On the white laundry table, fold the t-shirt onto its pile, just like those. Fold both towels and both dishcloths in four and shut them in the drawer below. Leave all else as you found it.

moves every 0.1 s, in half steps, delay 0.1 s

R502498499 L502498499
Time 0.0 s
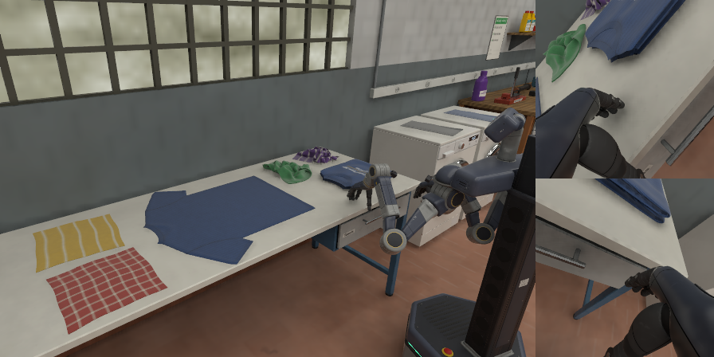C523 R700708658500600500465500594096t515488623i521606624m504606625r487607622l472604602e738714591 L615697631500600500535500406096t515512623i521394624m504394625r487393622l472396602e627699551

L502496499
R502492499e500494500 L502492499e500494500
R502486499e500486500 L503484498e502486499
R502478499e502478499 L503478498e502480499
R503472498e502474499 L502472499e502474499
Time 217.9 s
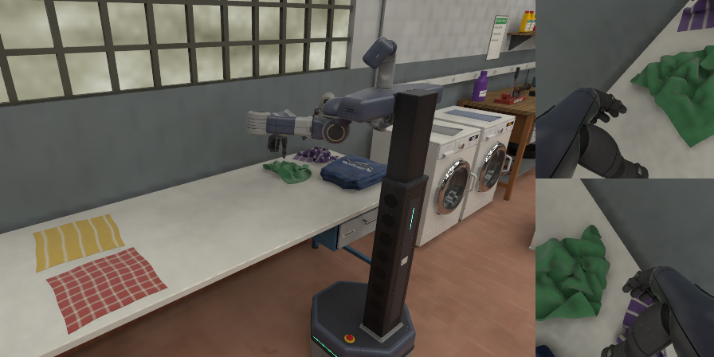C523 R564652745517599497413516547080t515499625i521594625m504595625r488595622l472596607e652622723 L519656691500600501537501407082t515501625i521404626m504403626r487404621l472403606e495591595

R480514494494470490500t500508500i500492500m500492500r500493500l501495502 L519522516503522501500t500496500i500506500m500505501r500506500l500502501
R482514494495470489500t500504500i500495500m500495500 L519522516500522500500t500495500i500504500m500505500l500505502
R482514494495470489500t500507500i500495500m500495500r500493500l500492501 L520524518500522500500t500495500i500505500m499505500r500506500l500507502
R481514495495470489500t500503500i500495500m500495500l500496500 L519524519503522501500t500495500i500504500m499505500l500503501
R480514494495470489500t500507500i500492500m500491500r500492500l500494500e457480498 L518524517503522501500t500495500i500504500m500505500r500506500l500506500
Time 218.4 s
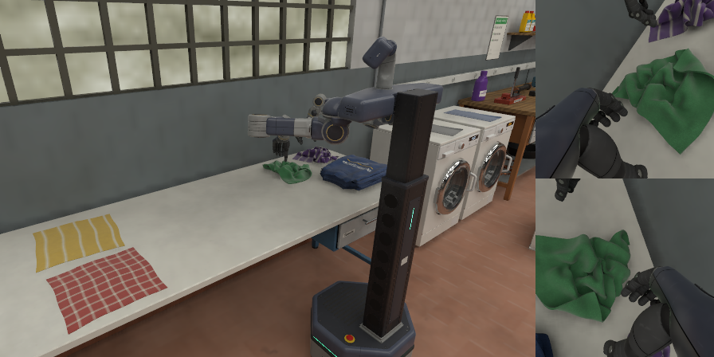C523 R559657744528596498406528519063t515508625i521585625m504586625r488587622l473588610e642619724 L524663696500600501516501401070t515496624i521411626m504412625r487413621l472410609e495596599

R481514493495470489500t500509500i500495500m500495500r500495500l500496500 L519524516500522500500t500495500i500504500m500505500
R482516494497470490500t500504500i500495500m500495500r500495500l500495500 L517524516500522500500t500495500i500504500m500505500l500505500
R485534490498474489500t500503500i500496500m500496500r500495500l500496500 L517532513502516499500t500495500i500505500e505514520
R487550489502480487500t500502500i500498500m500498500l500497500 L515540510502510499500t500495500i500503500e505520516
R487558487503482489500t501512498i500494499m500497499 L514542508501508502500t500487499i500507499m500504499
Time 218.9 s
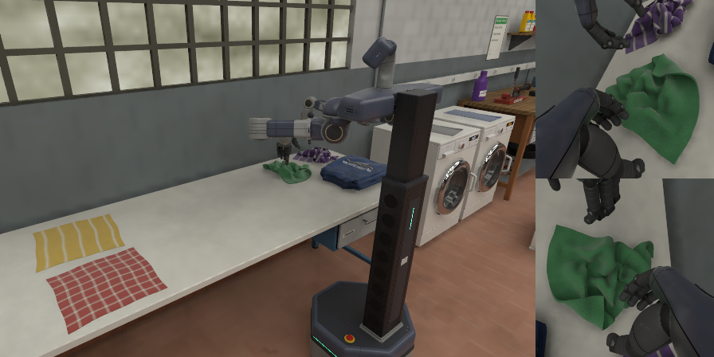C523 R554663743539592503408539491046t515516625i521576626m504577625r488578622l473580609e630615722 L528671701500600502497502400056t515489624i521417626m504419626r487418621l472417609e496600604

R489558486503480489500t500502500i500498500m500499500 L513544506501508502500t500497500i500502500m500501500
R490558487503480489500i500501500 L513542506502506499500t500503500i500499500m500499500
R490554487504482491500 L511540507502506499500
R495532491501488495500 L508524505
L504506500
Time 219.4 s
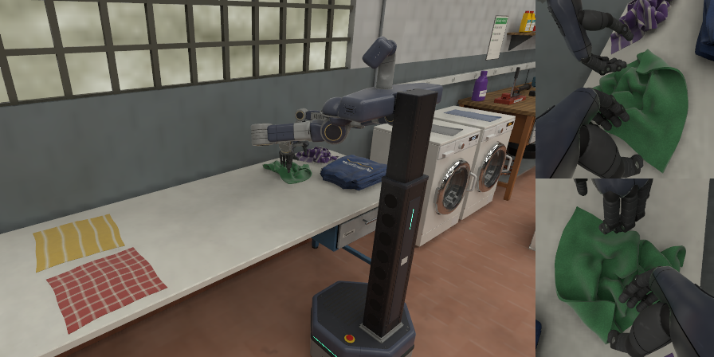C523 R550679740547587513416549476041t515519625i521575625m504575625r488575622l473578609e620619717 L531683704501600503490503401051t515486624i521420625m504420625r487418621l472417609e498608608

hold
hold
hold
hold
R501500497
R501498497
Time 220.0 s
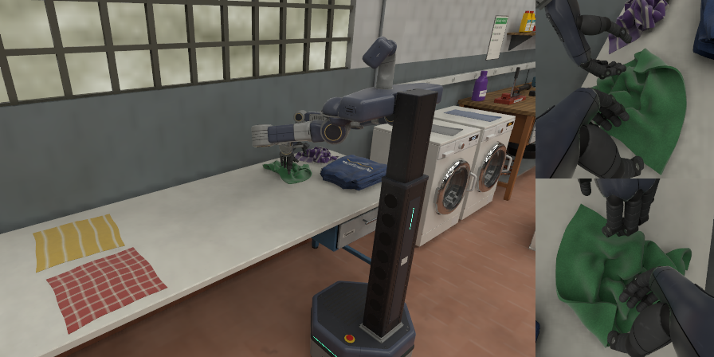C523 R550680740548587514417550474041t515519625i521575625m504575625r488575622l473578609e619619717 L532684704500600503489503401052t515487624i521419625m504420625r487418621l472417609e499608608

R501498497
hold
hold
R504512495 L502516499
R506528494 L502534499e505514509
R508534493 L502540499
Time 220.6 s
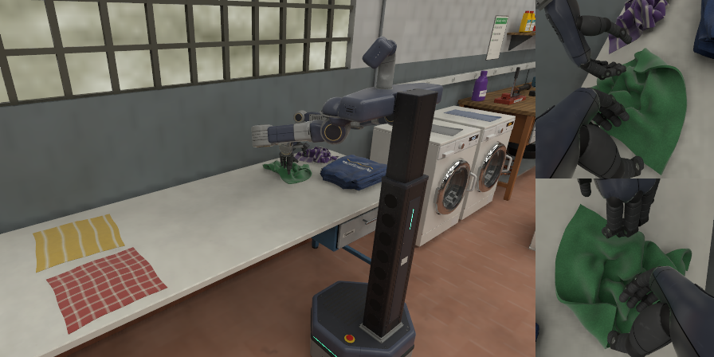C523 R550681740548587514417550475041t515519625i521575625m504575625r488575622l473578609e619619716 L532685704500600503489503401052t515487624i521419625m504419625r487418621l472417609e499609608

R506532491 L502536499
R504524495 L502528499
R502516496 L503520498
R502512496 L501516497
R502514499 L502516496
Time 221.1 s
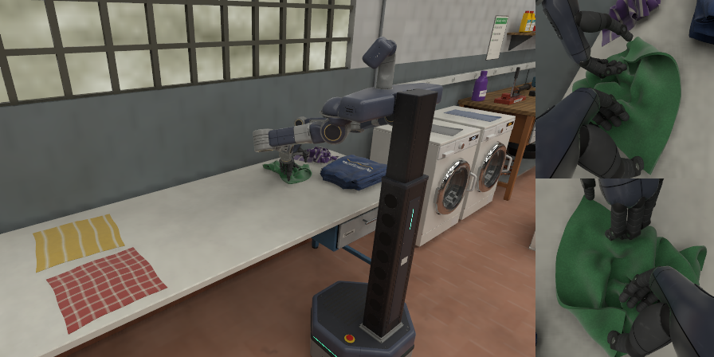C523 R551689739548587514417550475041t515519625i521575625m504575625r488575622l473578609e619623715 L532694704501600503489503401052t515487624i521419625m504419625r487418621l472417609e500614609

R502514499 L502514499
R503512498 L502514499
R512506500
R518500503e512496509
R522498505
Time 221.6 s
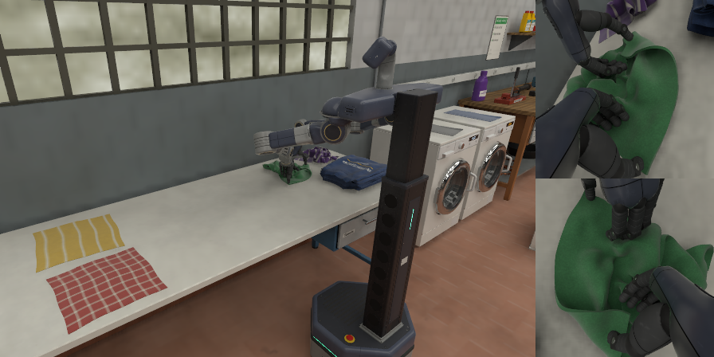C523 R551692739548587514417550474041t515519625i521575625m504575625r488575622l473578609e619625714 L532698704501600503489503401053t515487624i521419625m504419625r487418621l472417609e501617610

R520496506
R521496504
R521496504
R521496504
R519496505
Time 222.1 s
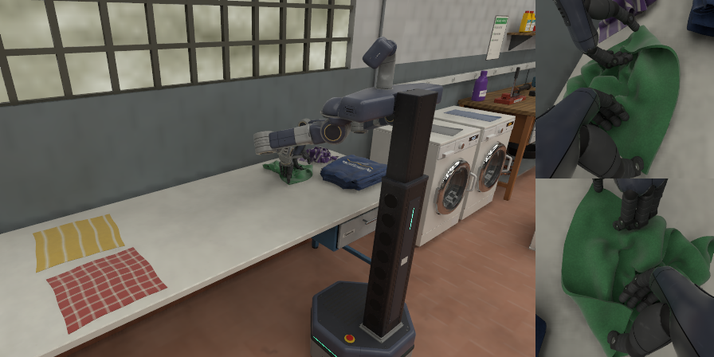C523 R557692740547587514417550474041t515519625i521575625m504575625r488575622l473578609e625625717 L532698704500600503489503401053t515487624i521419625m504419625r487418621l472417609e501617610

hold
hold
Lt500500501
R502498499 Lm501501500
R502498499502502499500
